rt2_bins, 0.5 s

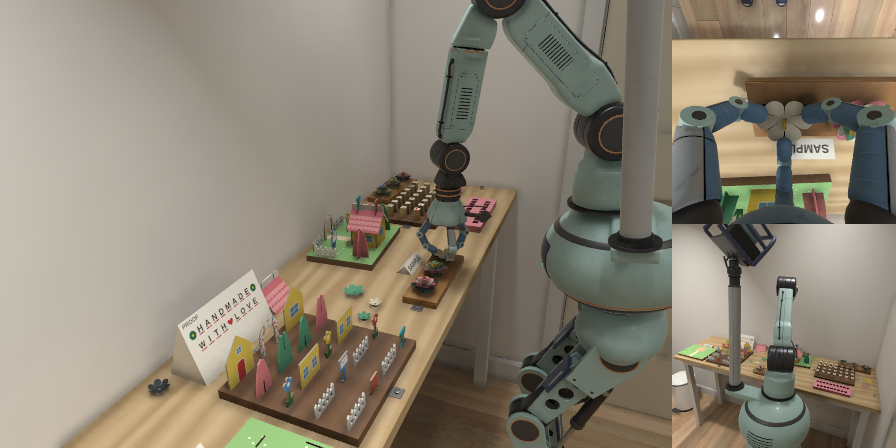R 296 112 32, 1 0 -100, 51 86 0, 39, tips 0 -27 133, 24 14 132, -24 14 133. Base. Camera -3 1241 616, 43 -81 -39, -89 -45 -5

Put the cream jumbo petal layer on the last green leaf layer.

0 128 128 128 128 128 128 172 128 122 128 132 131 129 124 130 129 128 128 128
